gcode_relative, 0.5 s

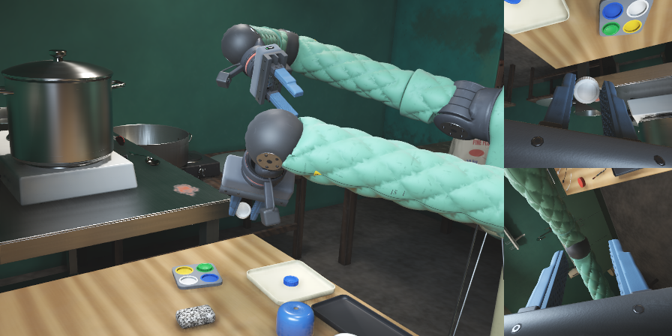R 720 -300 321, 17 88 -44, -26 -39 -88, 44. L 894 -248 158, -30 -58 -76, 74 -65 20, 27. Camera 1543 401 507, -69 -67 -29, -71 71 4

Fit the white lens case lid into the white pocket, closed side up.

T2 G91 G1 X23.2 Y-35.3 Z-34.9 A14.7 B-11.9 C-9.7 S22.5
